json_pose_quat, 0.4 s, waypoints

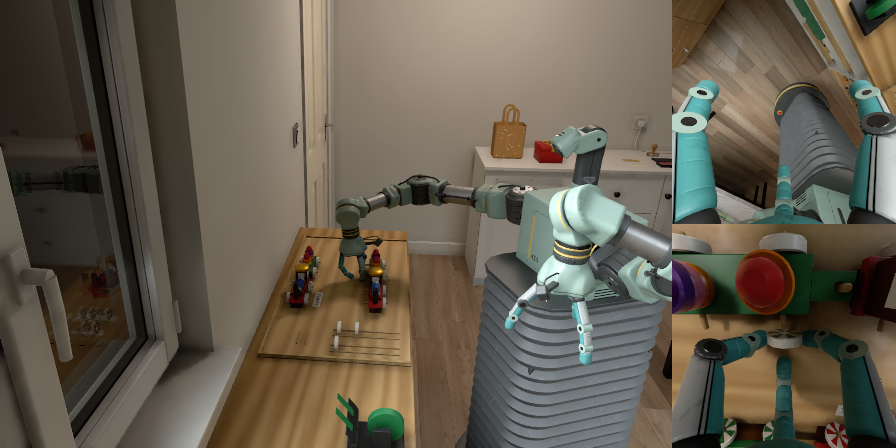R 487 -472 811, -13 4 -99, 73 68 -7, 33, tips 0 -27 146, 23 15 146, -16 9 143. L 364 398 1131, 0 0 -100, 85 -52 0, 142, tips 0 82 147, 71 -41 147, -71 -41 147. Base. Camera 965 1107 1697, -23 -89 -39, -97 25 0
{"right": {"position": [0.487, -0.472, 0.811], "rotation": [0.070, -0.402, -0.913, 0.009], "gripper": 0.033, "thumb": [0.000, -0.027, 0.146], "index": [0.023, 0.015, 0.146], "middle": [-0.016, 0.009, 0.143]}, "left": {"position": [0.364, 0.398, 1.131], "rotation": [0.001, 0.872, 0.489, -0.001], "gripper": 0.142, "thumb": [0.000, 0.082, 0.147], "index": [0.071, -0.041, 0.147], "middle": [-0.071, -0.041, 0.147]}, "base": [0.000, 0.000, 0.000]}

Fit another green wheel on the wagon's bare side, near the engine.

{"right": {"position": [0.479, -0.470, 0.813], "rotation": [0.068, -0.400, -0.914, 0.006], "gripper": 0.022, "thumb": [0.000, -0.024, 0.145], "index": [0.022, 0.009, 0.146], "middle": [-0.020, 0.012, 0.145]}, "left": {"position": [0.364, 0.399, 1.131]}}
